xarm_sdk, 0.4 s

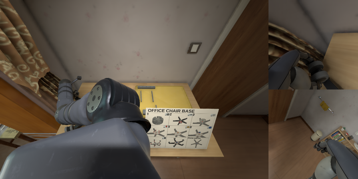R 462 -311 532, 0 0 -100, 100 0 0, 96, tips 15 -12 123, 21 106 124, 4 106 125, -13 107 122, -28 104 102. L -249 775 98, 3 2 -100, 52 -86 0, 40, tips 15 -19 125, 24 -74 125, 6 -74 125, -10 -43 56, -22 -42 51. Base. Head 72 48. Camera 75 75 770, 21 63 -74, 95 -32 0
right.set_servo_cartesian([462.2, -311.4, 532.3, 180.0, 0.0, 90.0])
right.set_gripper_position(850)
right.move_thumb(14.9, -12.1, 123.1)
right.move_index(21.1, 105.7, 124.2)
right.move_middle(3.9, 106.3, 125.3)
right.move_ring(-12.5, 106.7, 121.6)
right.move_little(-28.2, 104.4, 102.2)
left.set_servo_cartesian([-249.5, 774.5, 98.2, 179.8, -2.2, 31.2])
left.set_gripper_position(355)
left.move_thumb(15.2, -18.6, 124.5)
left.move_index(24.4, -73.6, 125.4)
left.move_middle(6.0, -73.8, 125.4)
left.move_ring(-10.4, -42.6, 56.2)
left.move_little(-21.8, -41.6, 51.4)
base.move(0.0, 0.0, 0.0)
head.move(71.6, 48.0)

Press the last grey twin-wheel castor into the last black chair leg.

right.set_servo_cartesian([462.3, -311.9, 532.1, 180.0, 0.0, 90.0])
right.move_thumb(14.9, -12.0, 123.1)
left.set_servo_cartesian([-249.5, 776.8, 92.0, 179.1, -1.8, 31.4])
left.set_gripper_position(224)
left.move_thumb(18.3, -53.6, 113.5)
left.move_index(22.3, -54.6, 120.4)
left.move_middle(5.4, -55.9, 119.3)
left.move_ring(-10.7, -42.8, 55.9)
left.move_little(-21.4, -41.5, 51.3)
